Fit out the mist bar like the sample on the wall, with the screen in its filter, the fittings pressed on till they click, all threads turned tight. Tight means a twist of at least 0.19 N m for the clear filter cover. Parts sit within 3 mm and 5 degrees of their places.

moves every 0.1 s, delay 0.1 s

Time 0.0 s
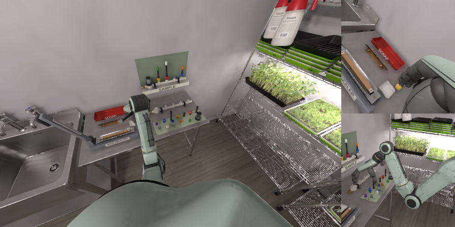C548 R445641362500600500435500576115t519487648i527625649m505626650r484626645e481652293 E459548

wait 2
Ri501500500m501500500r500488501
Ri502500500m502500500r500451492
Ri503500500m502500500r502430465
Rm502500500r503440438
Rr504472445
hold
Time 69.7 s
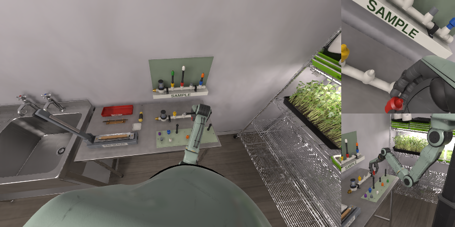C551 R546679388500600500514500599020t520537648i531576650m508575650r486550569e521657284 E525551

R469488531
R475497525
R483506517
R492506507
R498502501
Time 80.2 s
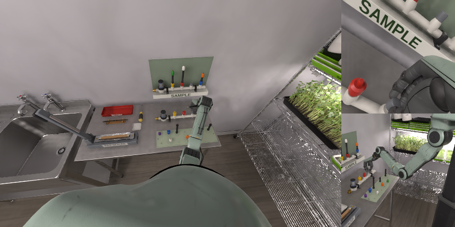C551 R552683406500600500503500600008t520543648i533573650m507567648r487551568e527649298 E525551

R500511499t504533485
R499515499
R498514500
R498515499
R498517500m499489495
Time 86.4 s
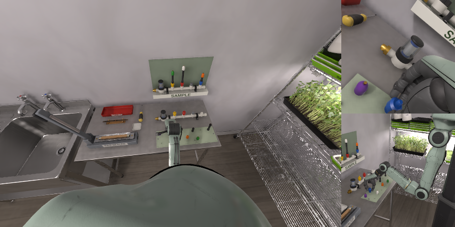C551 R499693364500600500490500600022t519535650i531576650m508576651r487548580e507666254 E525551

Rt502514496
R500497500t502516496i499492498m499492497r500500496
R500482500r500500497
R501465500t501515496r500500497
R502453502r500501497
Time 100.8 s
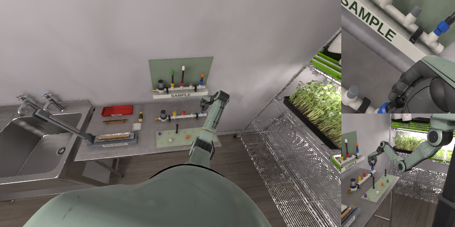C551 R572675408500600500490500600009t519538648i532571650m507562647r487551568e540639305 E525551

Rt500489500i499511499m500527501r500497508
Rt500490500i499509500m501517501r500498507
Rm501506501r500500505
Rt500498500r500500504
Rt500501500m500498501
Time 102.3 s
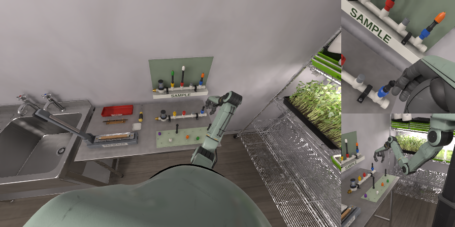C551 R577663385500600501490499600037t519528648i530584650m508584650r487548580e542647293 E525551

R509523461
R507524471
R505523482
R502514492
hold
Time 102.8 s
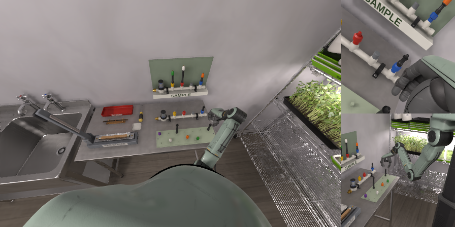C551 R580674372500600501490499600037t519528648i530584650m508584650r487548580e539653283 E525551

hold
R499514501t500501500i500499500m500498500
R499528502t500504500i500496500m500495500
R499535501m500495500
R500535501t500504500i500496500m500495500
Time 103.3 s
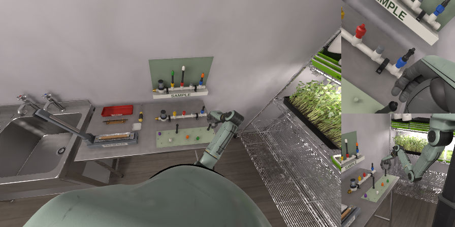C551 R580682372500600500490500600032t519530648i530582650m508581650r487548580e538655281 E525551

R500531500t500503500i500496500m500495500
R499524499t500503500i500496500m500495500
R500513499t500503500i500496500m500495500
R500504500t500503500i500496500m500495500
Rt500504500i500496500m500495500
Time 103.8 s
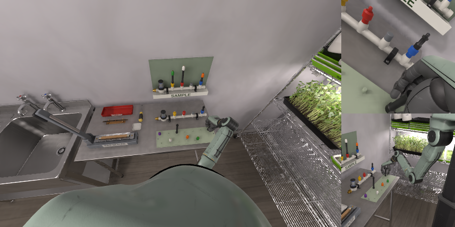C551 R580694372500600500490500600020t519535648i530575650m508572650r487548580e535657278 E525551

Rt500504500i500496500m500495500
Rt500504500i500496500m500495500
Rt500504500i500496500m500495500
Rt500504500i500496500m500495500
Rt500504500i500496500m500495500
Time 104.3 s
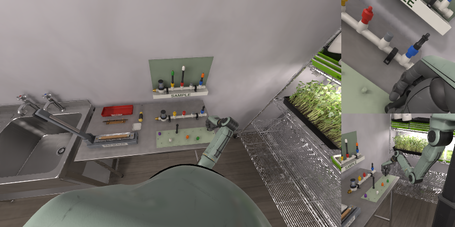C551 R580694372500600500490500600009t520540648i530570650m508566650r487548580e535657278 E525551

R499498500t500499500i500495500m500499499
R496486501t500501500i500499500m500498499
R491472503t500506498i500499499m500496498r500500499
R477470510t501511497i499498498m500495498r500500497
R462478517r500500496
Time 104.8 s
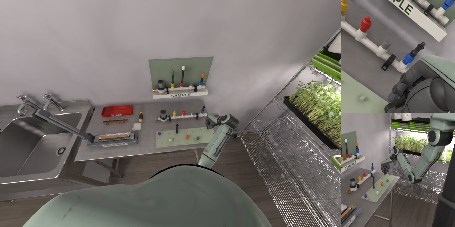C551 R577686373500600501490499600005t520541649i531567650m508563650r487548579e535656279 E525551

R454484520t500510497i499496498m499496498
R453485520t500510497i499494498r500500497
R453485520m499495497r500500497
R454485520m500495498r500500497
R454485520r500501497
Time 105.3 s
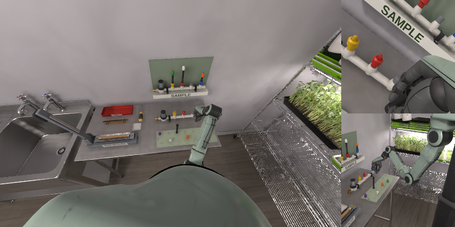C551 R550676385500600500490500600003t520543648i531568649m508562649r487548573e526656285 E525551

R454484520t501510497r500501497
R453485520
R453485520m499497498r500501497
R454485520
R455486519
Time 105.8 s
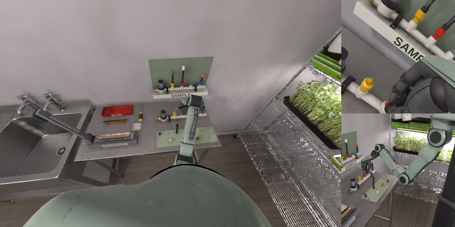C551 R524668397500600500490500600002t520543648i531568650m508561649r487550569e517653294 E525551

R463495516m500497499r500502499
R473504511
R486505506t501507498m500499500
Rt501506499i499495499
hold
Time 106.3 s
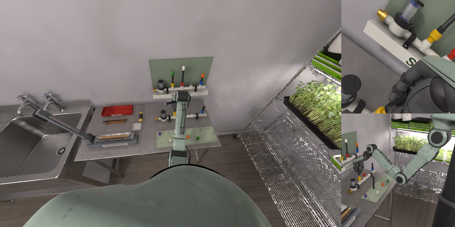C551 R512668402500600500490500600002t520543648i531568650m508561649r487552568e512651297 E525551

R501500499
hold
hold
R500504500t501507497i498493497
R501509500t501508497
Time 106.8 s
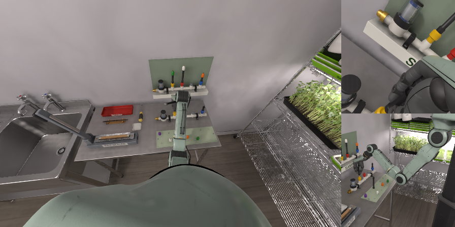C551 R512668402500600500490500600002t520543648i531568650m507561649r487552568e512652296 E525551

R501510500t501510497i498492497m500497499
R500509500
R500509500
R500511499
R501512499
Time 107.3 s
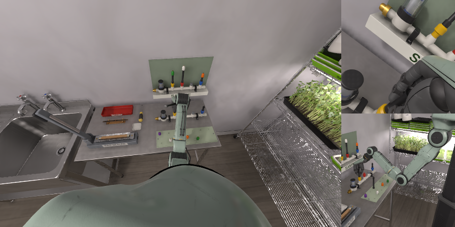C551 R512673402500600500490500600002t520544648i531568650m508561650r487552568e512653295 E525551

R501513500
R500517500t501511496i498491497
R500518500t502513496
R499517500t502515496i499492498m500496499
Rm500497499
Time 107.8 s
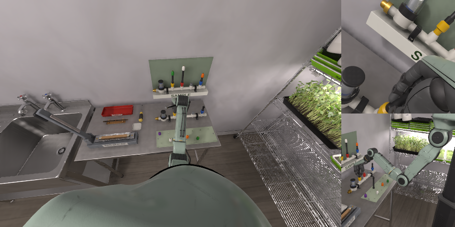C551 R512676403500600502490498599000t519543648i530567650m507557647r487552568e512653295 E525551

R500515499
hold
hold
R500515500
R500516500
hold
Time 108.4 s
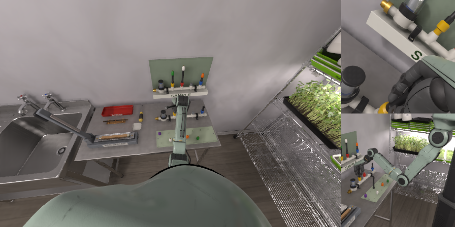C551 R512676403500600502490498599000t519544648i531567650m507556647r487552568e512654295 E525551

hold
R500509500
R499503500
R499500500
R500498500
R500498500
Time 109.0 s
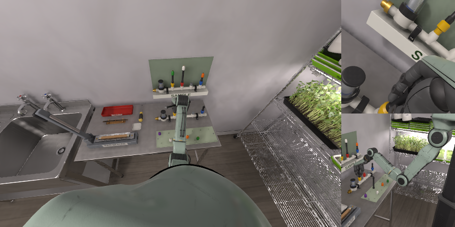C551 R512675402500600500490499600000t519544648i532568651m507556647r487552568e512653294 E525551

Rt501511496i498492497m500499499
Rt501509497i498493497
Rt501511496i498492497
Rt501509497i498494498
R500498500t500503499i499498499
Rt500499500i500501500m500501500
hold
Rt500499500m500502500
Ri500501500
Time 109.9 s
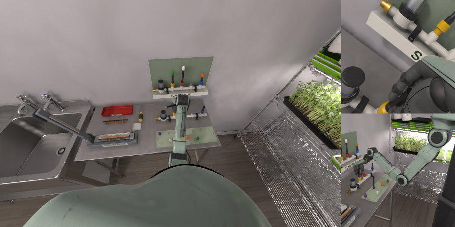C551 R512675402500600500490500600003t519542649i532570651m507558647r487552568e512653294 E525551

Rt500497500i500503500m500504500
Rt500494500i500506499m500512501r500499503
Rt500491500i499508499m500521502r500499506
Rt500490500i499509500m500526502r500499506
Rt500489500i499509500m501517501r500499506
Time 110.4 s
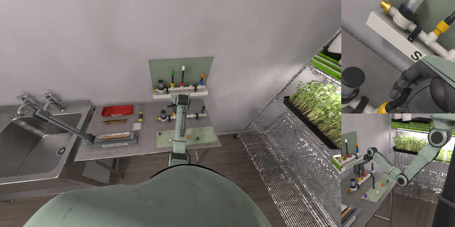C551 R512675402500600500490500600026t519533649i531578650m507578649r487551573e512653294 E525551

Rt500491500i500508500m501508501r500498505
Rt500495500r500498505
Rt500499500
R500497500
R500483500
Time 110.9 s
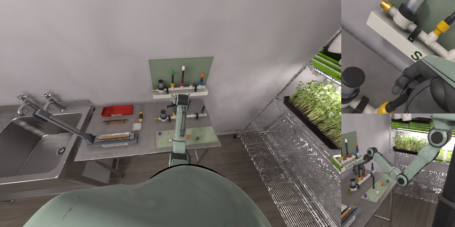C551 R512675402500600500490500600042t519526649i531586650m508586650r487548579e512653294 E525551

R500467500
R500456496
R501454490
R503463476
R504478462
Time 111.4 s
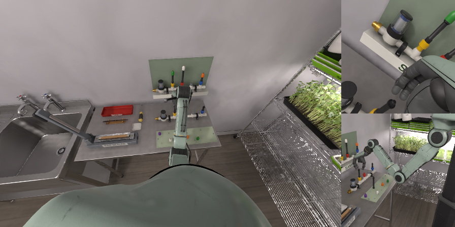C551 R512655399500600501490499600041t519526649i531586650m508586650r487548579e513650300 E525551

R505497454
R506512452
R506520452
R505523454
R504524465
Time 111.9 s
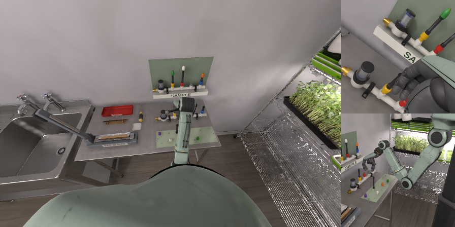C551 R515657374500600501490499600041t519526649i531586650m508586650r487548579e513658284 E525551

R503524477
R502516489
hold
hold
R500500500
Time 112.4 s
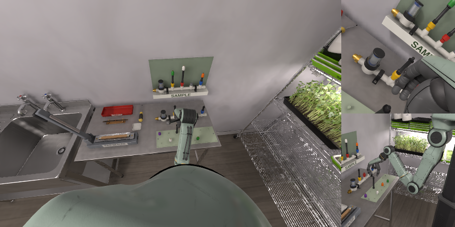C551 R516665365500600501490499600041t519526649i531586650m508586650r487548579e512663270 E525551

R500503500t500502500i500499500m500498500
R499519500t500505500i500495500m500495500
R498537500
R498547500t500504500i500495500m500495500
R500549500t500504500i500495500m500495500
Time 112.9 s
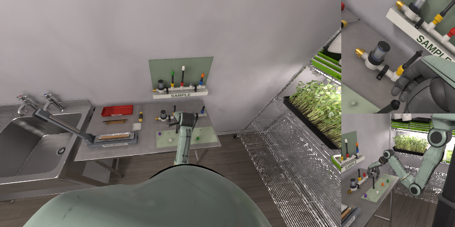C551 R515676366500600500490500600032t519531649i531582650m508582650r487548579e511664266 E525551

R500545499i500495500m500495500
R500537499t500504500i500495500m500495500
R500521500t500504500i500495500m500495500
R500507500t500504500i500495500m500495500
Rt500504500i500495500m500495500
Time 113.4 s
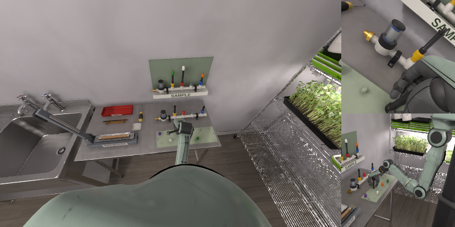C551 R515694366500600500490500600019t519536649i531574650m508574650r487548579e509666256 E525551

Rt500504500i500495500m500495500
Rt500504500i500495500m500495500
Rt500504500i500495500m500495500
Rt500504500i500494500m500495500
Rt500499500i500496500m500494500
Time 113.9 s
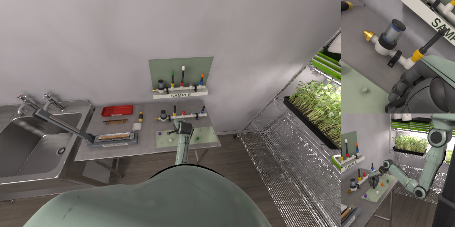C551 R515694366500600500490500600006t519541649i531567651m508566650r487548579e509666256 E525551

R500498500t500504499i499498499m500498499
R501485501t501509497i498497498m499497497r500500497
R502472505t501512496r500500496
R508469519t501509497
R513473532i499495498r500500497
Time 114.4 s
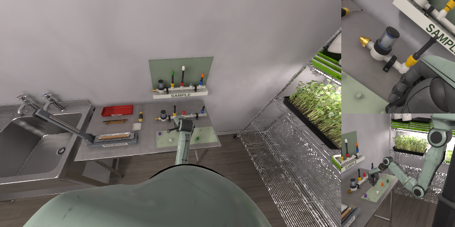C551 R517685370500600501490499600004t520543648i531567650m508566649r487548576e511665263 E525551

R516476538r500500497
R516477539r500500497
R516477539t500508498r500501497
R516476538t501510497i499494498m500496498r500501497
R516476538r500501497
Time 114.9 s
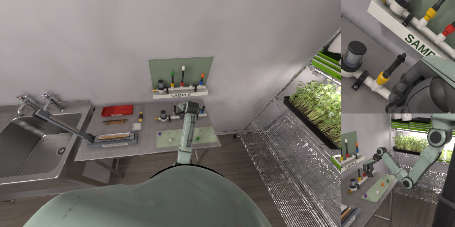C551 R525673388500600500490500599004t519543648i531567650m508565649r487549572e516658283 E525551

R516479537r500501497
R513490530
R509501520
R504504509r500502499
R501501502
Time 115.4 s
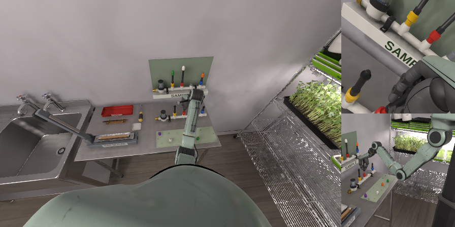C551 R532667404500600500490500599004t519543648i531567650m508565649r487551568e521648300 E525551

hold
hold
R499506499t501511497i498492497m500495498
R499511499t501513496
R499511499m500494498
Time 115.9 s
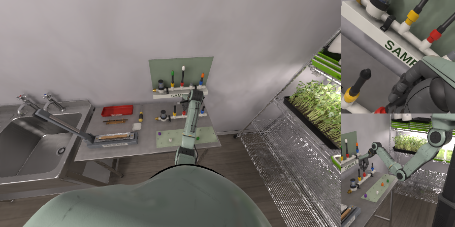C551 R531669404500600500490500600003t519543648i531567650m508565649r487552567e521649299 E525551

R500508500i498491497
R500509500
R500511499
R500513499
R500513499
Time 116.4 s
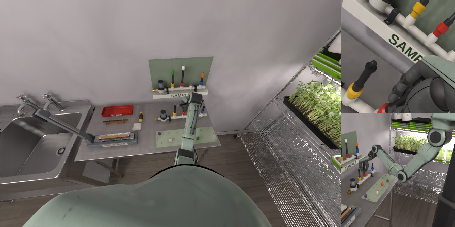C551 R531674404500600501490499600003t519543648i531566650m508565649r487552567e520650297 E525551

R500517498
R500520499
hold
R499518498
R499518498
hold
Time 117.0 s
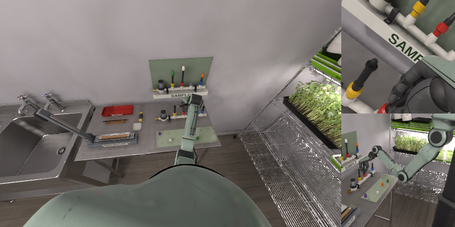C551 R532675405501600503490497599003t519542648i531565650m508563648r487552567e520651298 E525551

R499517498
R499511498
R499504498
R499501498
R499499498
R499498498
hold
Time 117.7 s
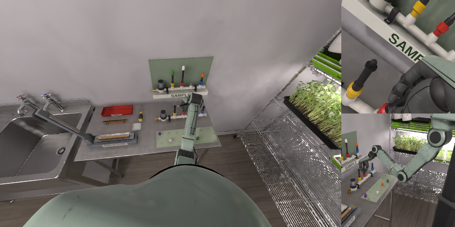C551 R532674404500600501490499600003t519543648i531566650m508564649r487552567e520651297 E525551

Ri498492497m499494497
hold
Rt501511497i499494498m500496498
Rt501504499i500498499m500499499
Rt500499500i500501500m501500500
Rt500499500m500501500
Rt500499500i499501500m500501500
Rt500499500m500501500
Rt500497500i500502500m500503500
